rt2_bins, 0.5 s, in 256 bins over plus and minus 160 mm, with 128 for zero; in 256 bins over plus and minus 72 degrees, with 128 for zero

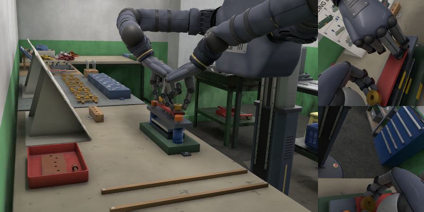R 391 -20 127, 0 -1 -100, -74 68 0, 19, tips 14 29 124, 24 63 126, 6 63 125, -10 43 56, -22 42 51. L 403 99 127, 0 1 -100, -74 68 1, 19, tips 15 -29 124, 23 -64 125, 5 -62 125, -10 -43 56, -22 -42 51. Base. Camera 917 945 352, -46 -86 -23, -89 46 3

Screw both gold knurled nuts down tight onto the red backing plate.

0 128 128 128 128 128 74 244 128 128 128 128 128 128 128 128 128 128 128 128 128 128 128 129 128 128 128 128 74 243 128 128 128 128 128 128 128 128 128 128 128 128 128 128 128 128 128 128
